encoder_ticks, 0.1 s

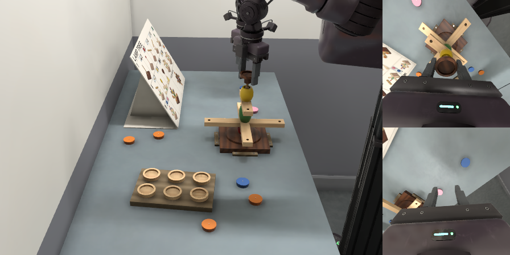R joints 106 66 -124 117 -70 -3 -16, 395 -300 171, 0 0 -100, -42 -91 0, 43. L joints 109 10 -109 118 -68 9 67, 330 -10 228, 0 0 -100, -77 64 0, 49. Torso joints 825. Base. Camera 166 1192 764, 24 -83 -51, -96 -28 1
3258,2801,640,3385,1249,2015,1864,43,3283,2162,810,3390,1275,2151,2807,49,825,0,0,2048

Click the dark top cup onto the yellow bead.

3258,2802,640,3384,1249,2015,1864,43,3276,2160,803,3387,1279,2142,2804,38,825,0,0,2048
